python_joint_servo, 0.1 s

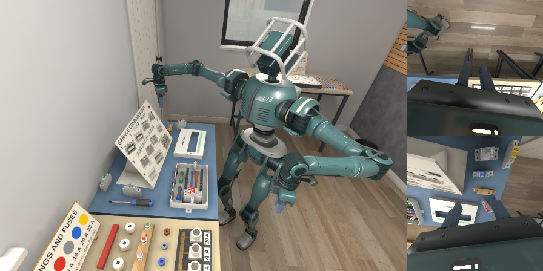R joints 95 89 -86 99 -88 99 31, 372 -504 223, 0 1 -100, -35 -94 -1, 63. L joints 88 78 -82 111 -89 96 -17, 394 381 197, 0 0 -100, 77 64 0, 22. Torso joints 452. Base. Camera 949 566 847, -54 -61 -58, -77 63 6
right.servo_j([1.664, 1.548, -1.496, 1.724, -1.536, 1.732, 0.533])
right.gripper.move(0.063)
left.servo_j([1.535, 1.359, -1.439, 1.942, -1.546, 1.668, -0.294])
left.gripper.move(0.022)
torso.move(0.452)
base.move(0.000, 0.000, 0.000)

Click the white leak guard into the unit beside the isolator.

right.servo_j([1.606, 1.467, -1.515, 1.486, -1.572, 1.654, 0.456])
